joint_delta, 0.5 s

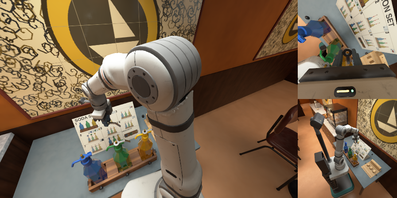R joints -33 11 114 -1 55 -37, 429 239 1093, 1 0 -100, 94 -33 1, 27. Torso joints 538. Base. Camera 5 126 1578, 73 -21 -65, -28 -96 0

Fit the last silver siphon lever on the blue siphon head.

R358476468503553445491 B500500500
